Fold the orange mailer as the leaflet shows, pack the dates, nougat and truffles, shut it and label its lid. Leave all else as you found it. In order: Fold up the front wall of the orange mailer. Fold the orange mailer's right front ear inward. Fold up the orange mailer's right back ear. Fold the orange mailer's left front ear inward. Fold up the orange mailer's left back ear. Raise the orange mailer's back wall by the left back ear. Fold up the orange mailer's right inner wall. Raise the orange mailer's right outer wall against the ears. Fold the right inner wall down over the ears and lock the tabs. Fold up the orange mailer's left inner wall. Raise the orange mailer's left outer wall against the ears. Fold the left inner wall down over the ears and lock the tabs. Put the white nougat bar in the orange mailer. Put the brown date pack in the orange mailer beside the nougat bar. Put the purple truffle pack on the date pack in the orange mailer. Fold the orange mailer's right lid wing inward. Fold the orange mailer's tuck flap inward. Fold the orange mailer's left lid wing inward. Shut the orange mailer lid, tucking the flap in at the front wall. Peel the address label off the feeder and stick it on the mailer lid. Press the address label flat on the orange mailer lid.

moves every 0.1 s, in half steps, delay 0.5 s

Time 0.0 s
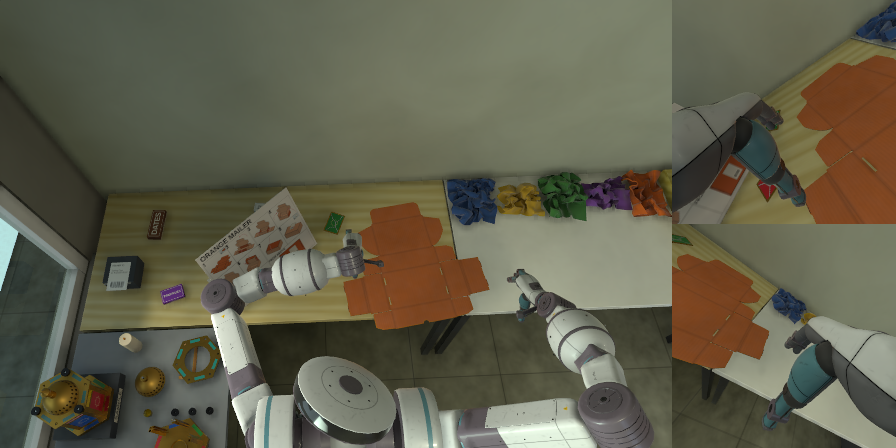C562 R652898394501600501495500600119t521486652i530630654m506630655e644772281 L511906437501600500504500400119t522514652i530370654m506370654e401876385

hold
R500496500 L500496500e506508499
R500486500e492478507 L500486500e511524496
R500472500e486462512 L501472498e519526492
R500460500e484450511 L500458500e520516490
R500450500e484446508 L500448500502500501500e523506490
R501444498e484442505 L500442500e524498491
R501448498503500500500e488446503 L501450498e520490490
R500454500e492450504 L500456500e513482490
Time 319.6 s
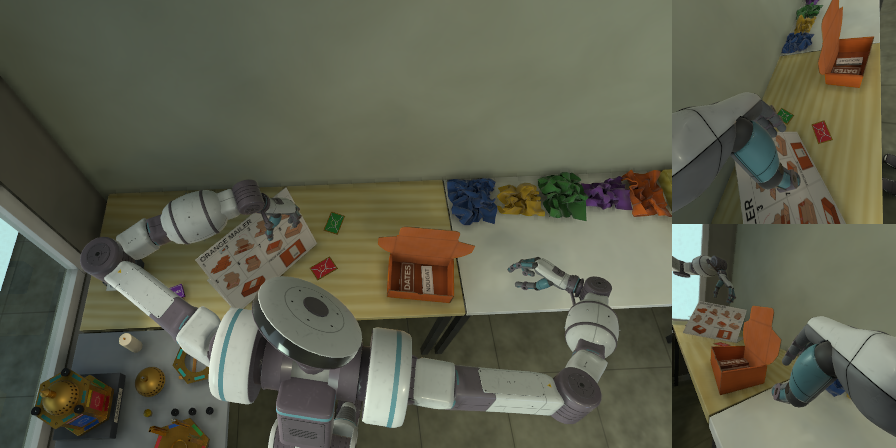C562 R655897413435574514453446570023t522528653i522588654m509554593e650835303 L444861444490597479430479432080t521492653i530392654m506392654e326815387

L389500512500476503500
L390516503501474506500
L394530496502474507500
L400542490502474507500
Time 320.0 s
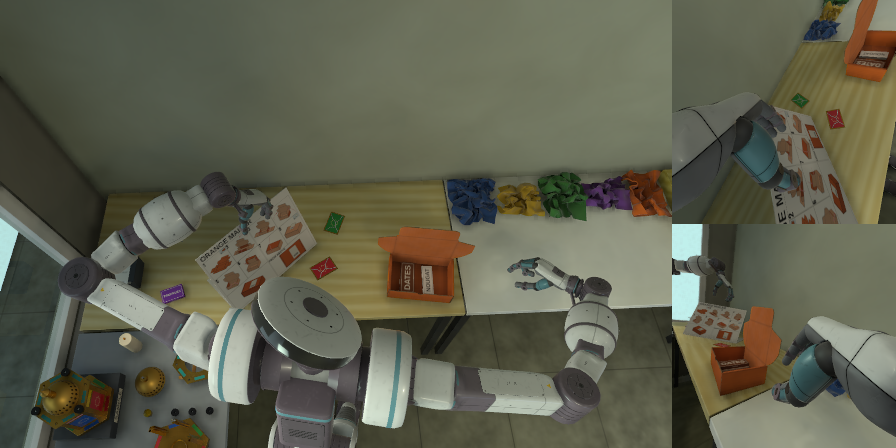C562 R655897413435574514453446570023t522528653i522588654m509554593e650835303 L421856449495597475441477422080t521492653i530392654m506392654e318812372

L402548487504474508500
L404550486504474508500e485494424
L403550480504476508500e489494422
L405552474507476508500e493492420
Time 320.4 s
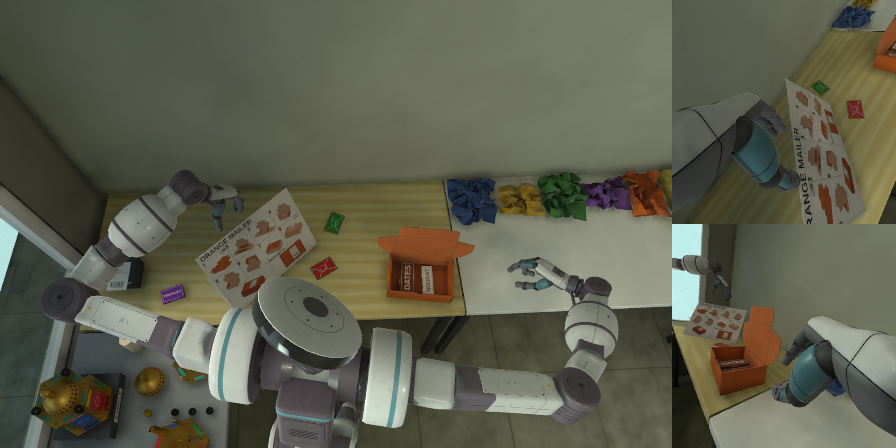C562 R655897413435574514453446570023t522528653i522588654m509554593e650835303 L399857451498597474457476413080t521492653i530392654m506392654e312810355

L411554466508478506500
L416558455509480504500
R500500500 L422556447510480503500
L425560439512482501500e505480399
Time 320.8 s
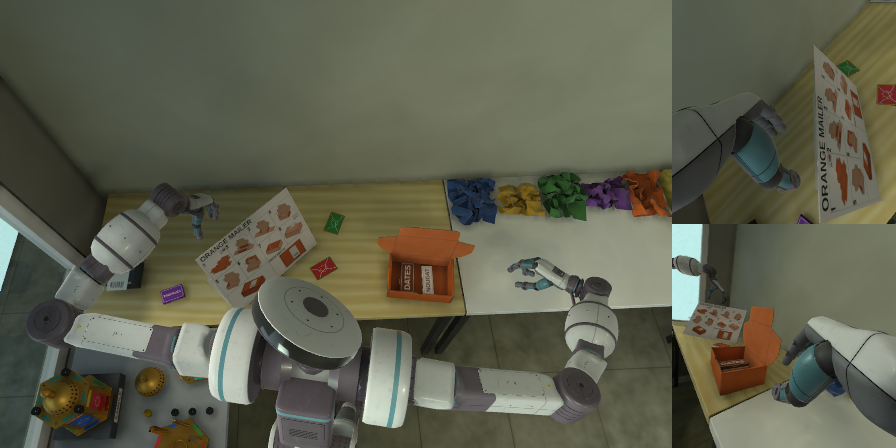C562 R655897413435575514453446570023t522528653i522588654m509554593e650836302 L378867449498597476475476406080t521492653i530392654m506392654e309809339

L427560438512482501500e508482402
L428560436512482501500e512482407
L428562436512484501500e517484418
L429560437513484500500e519488422
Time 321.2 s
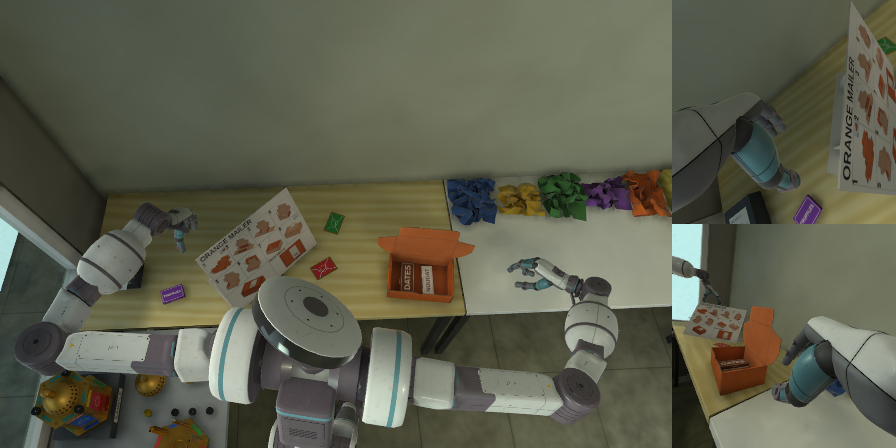C562 R655897413435574514453446570023t522528653i522588654m509554593e650836302 L359879441498598481491481402080t521492653i530392654m506392654e309804320

L429560437513482500500e519494427
L429560437512482501500e520502430
L436556442512484501500e519510437
L462534464
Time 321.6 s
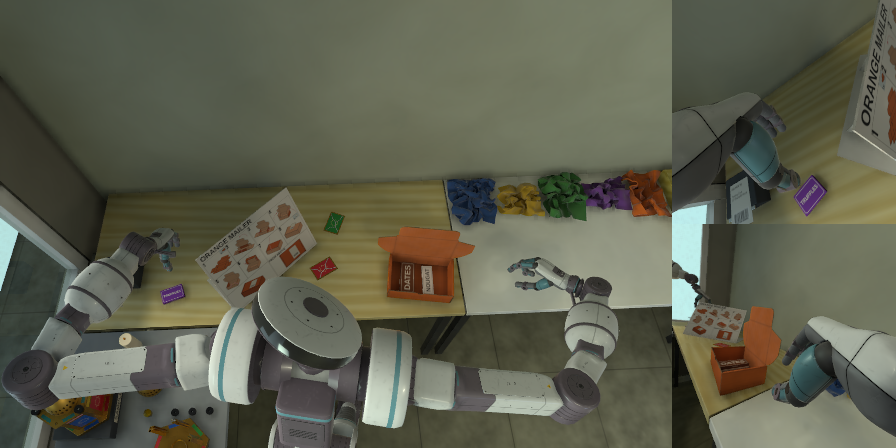C562 R655897413435574514453446570023t522528653i522588654m509554593e650836302 L344891429500599489504489401080t521492653i530392654m506392654e312801301

L487510488
L500502500
hold
hold
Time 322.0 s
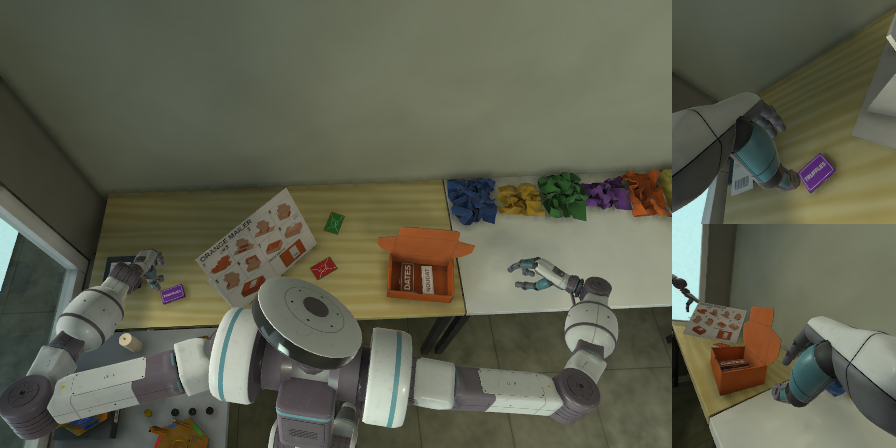C562 R655897413435574514453446570023t522528653i522588654m509554593e650836302 L330904416500600498516498401080t521492653i530392654m506392654e316801287

hold
L498498499
hold
hold
